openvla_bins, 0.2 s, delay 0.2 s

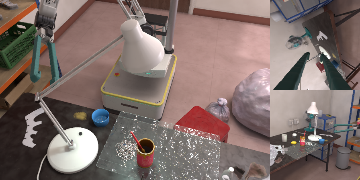R -411 -46 1049, 22 82 -53, 61 30 73, 70. Camera 1578, 0 -70 -72

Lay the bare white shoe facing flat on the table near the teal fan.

128 128 128 128 128 128 108
